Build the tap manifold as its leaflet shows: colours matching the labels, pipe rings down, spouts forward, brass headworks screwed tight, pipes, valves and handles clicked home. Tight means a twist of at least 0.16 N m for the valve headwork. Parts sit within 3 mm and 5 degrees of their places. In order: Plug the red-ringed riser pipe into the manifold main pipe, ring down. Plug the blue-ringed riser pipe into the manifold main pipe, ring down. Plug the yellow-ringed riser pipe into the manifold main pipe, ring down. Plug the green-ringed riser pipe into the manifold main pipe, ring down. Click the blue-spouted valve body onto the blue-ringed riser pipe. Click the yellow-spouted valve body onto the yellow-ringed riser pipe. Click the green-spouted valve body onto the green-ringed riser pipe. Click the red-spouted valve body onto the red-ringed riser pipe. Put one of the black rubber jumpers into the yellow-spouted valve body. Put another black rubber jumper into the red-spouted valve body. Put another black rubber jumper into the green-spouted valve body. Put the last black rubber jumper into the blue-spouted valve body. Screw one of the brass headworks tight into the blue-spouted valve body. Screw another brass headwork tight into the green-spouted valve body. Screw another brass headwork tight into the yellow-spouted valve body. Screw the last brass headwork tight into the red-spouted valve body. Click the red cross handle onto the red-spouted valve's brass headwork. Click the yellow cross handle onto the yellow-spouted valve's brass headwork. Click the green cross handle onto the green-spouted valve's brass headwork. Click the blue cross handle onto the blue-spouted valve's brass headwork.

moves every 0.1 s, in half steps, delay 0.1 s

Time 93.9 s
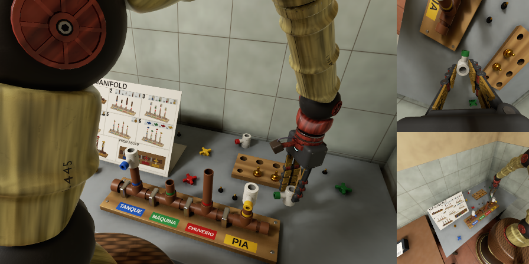C534 R561630377501600500469500595031e507482331

R410472539501460501500
R408472538500460503500
R408470538500460503500
R410470536500460503500
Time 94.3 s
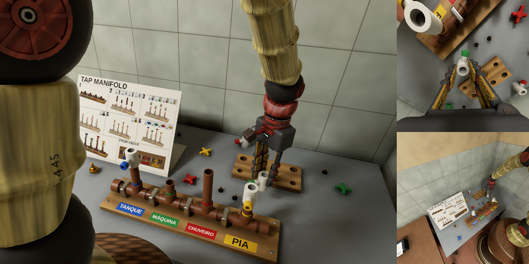C534 R543625385501600500443501582031e495477332

R406470531501460501500
R406470525501460501500
R403470517501460501500
R403470508499460501500
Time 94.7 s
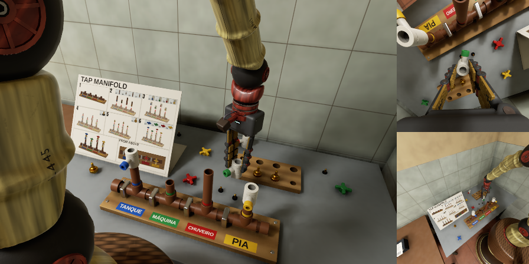C534 R524619391501600500422501563031e484472331

R401470499499460501500
R402470489500460503500
R403470476500460503500
R407470466500460503500
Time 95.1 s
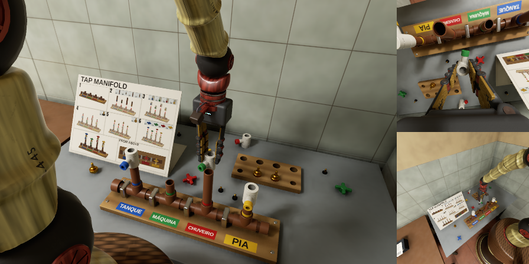C534 R504614391501600500408501538031e473466325

R408472459500464503500
R410474458499468501500
R419482461499478501500
R432490467499488501500
